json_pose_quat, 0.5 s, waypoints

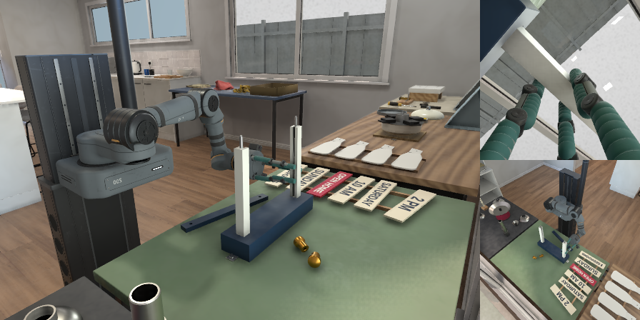R 455 391 130, 100 5 4, -5 100 2, 37. Base. Camera 944 -416 489, -62 71 -32, 76 65 -2
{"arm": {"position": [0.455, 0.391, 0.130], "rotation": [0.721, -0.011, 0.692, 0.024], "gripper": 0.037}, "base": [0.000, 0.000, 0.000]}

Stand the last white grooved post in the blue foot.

{"arm": {"position": [0.456, 0.392, 0.130], "rotation": [0.711, -0.016, 0.703, 0.014], "gripper": 0.056}}
